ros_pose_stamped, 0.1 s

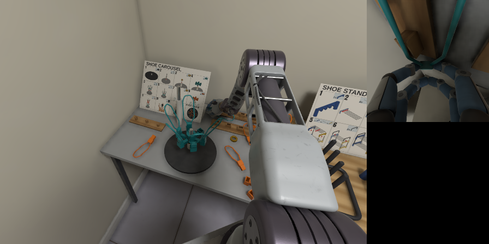R 1007 -277 -10, 75 8 -66, -52 69 -51, 20, tips 18 -20 146, 18 16 145, -18 5 141, -18 -5 142. Base. Head -19 44. Camera 252 163 698, 68 -23 -69, -32 -95 0
pose: {position: {x: 1.0067, y: -0.2775, z: -0.0097}, orientation: {x: -0.373, y: 0.831, z: -0.128, w: 0.393}}
gripper: {position: 0.0196}
thumb: {thumb_x: 0.0182, thumb_y: -0.0198, thumb_z: 0.1461}
index: {index_x: 0.0184, index_y: 0.0158, index_z: 0.1452}
middle: {middle_x: -0.0184, middle_y: 0.0053, middle_z: 0.1414}
ring: {ring_x: -0.0184, ring_y: -0.0052, ring_z: 0.1418}
base: {forward: 0.0000, left: 0.0000, turn_left: 0.000}
head: {pan: -0.330, tilt: 0.768}

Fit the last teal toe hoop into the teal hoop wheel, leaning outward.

pose: {position: {x: 1.0057, y: -0.2772, z: -0.0037}, orientation: {x: -0.373, y: 0.831, z: -0.127, w: 0.393}}
gripper: {position: 0.0046}
thumb: {thumb_x: 0.0183, thumb_y: 0.0040, thumb_z: 0.1362}
index: {index_x: 0.0184, index_y: -0.0141, index_z: 0.1311}
middle: {middle_x: -0.0184, middle_y: -0.0124, middle_z: 0.1321}
ring: {ring_x: -0.0184, ring_y: 0.0128, ring_z: 0.1324}
base: {forward: -0.0001, left: -0.0001, turn_left: 0.000}
